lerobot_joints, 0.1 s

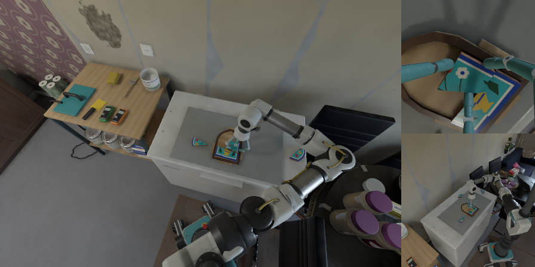R joints 81 93 -71 118 -87 92 69, 374 -404 45, 0 2 -100, -72 69 1, 51, tips 0 -30 199, 27 16 199, -30 18 199. Torso joints 271. Base. Camera 124 -42 932, 42 -22 -88, -47 -88 0
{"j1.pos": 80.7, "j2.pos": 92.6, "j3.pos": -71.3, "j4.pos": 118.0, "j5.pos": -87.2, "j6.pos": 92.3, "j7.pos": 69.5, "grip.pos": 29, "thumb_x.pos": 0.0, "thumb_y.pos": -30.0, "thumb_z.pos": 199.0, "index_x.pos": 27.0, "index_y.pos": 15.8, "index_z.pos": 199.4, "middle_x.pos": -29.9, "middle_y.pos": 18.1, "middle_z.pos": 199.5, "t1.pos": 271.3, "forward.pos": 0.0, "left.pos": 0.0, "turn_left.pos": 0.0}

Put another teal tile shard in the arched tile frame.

{"j1.pos": 80.3, "j2.pos": 92.5, "j3.pos": -71.5, "j4.pos": 118.4, "j5.pos": -87.6, "j6.pos": 91.8, "j7.pos": 69.9, "grip.pos": 21, "thumb_x.pos": 0.0, "thumb_y.pos": -26.6, "thumb_z.pos": 198.6, "index_x.pos": 20.4, "index_y.pos": 14.1, "index_z.pos": 198.3, "middle_x.pos": -21.7, "middle_y.pos": 13.5, "middle_z.pos": 197.7, "t1.pos": 271.3, "forward.pos": -0.1, "left.pos": -0.1, "turn_left.pos": 0.0}
